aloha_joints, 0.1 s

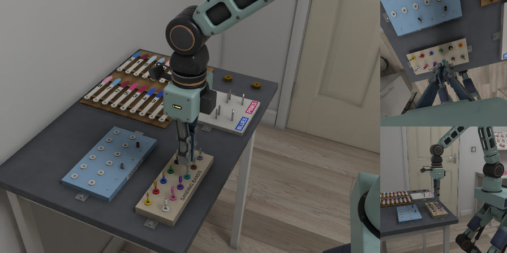R joints 4 16 -4 115 1 49 1, 445 -54 84, 0 0 -100, -16 -99 0, 6. Torso joints 236. Base. Camera 272 603 686, 19 -77 -61, -96 -26 2
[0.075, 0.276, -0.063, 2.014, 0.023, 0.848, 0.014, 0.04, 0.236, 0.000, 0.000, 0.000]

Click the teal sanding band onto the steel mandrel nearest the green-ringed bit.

[0.075, 0.282, -0.063, 2.018, 0.023, 0.837, 0.013, 0.00, 0.236, 0.000, 0.000, 0.000]
